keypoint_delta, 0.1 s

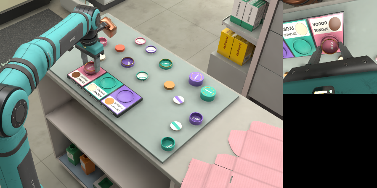R -179 959 1090, 0 100 0, -77 0 64, 56. Base. Camera 1014, 2 72 70, 100 -2 0

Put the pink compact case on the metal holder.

R500492498495501502503501496 B500500500
